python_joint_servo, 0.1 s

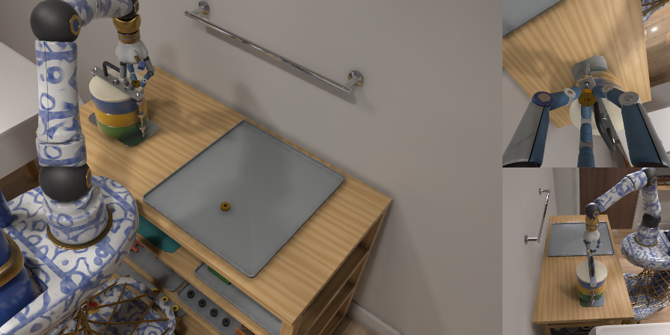R joints -41 21 -15 95 5 64 -102, 463 222 226, 1 -1 -100, -60 80 -1, 22, tips 0 -17 146, 17 10 147, -18 10 146. Torso joints 464. Base. Camera -299 -773 1121, 57 41 -71, 63 -78 5
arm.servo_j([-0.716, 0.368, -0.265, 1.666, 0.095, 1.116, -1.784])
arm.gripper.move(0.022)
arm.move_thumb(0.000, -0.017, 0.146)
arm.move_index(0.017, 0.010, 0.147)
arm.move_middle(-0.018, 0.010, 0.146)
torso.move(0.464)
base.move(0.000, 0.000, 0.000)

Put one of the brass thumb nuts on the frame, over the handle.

arm.servo_j([-0.708, 0.385, -0.259, 1.700, 0.100, 1.065, -1.791])
arm.gripper.move(0.006)
arm.move_thumb(0.000, -0.011, 0.144)
arm.move_index(0.009, 0.006, 0.143)
arm.move_middle(-0.010, 0.006, 0.143)
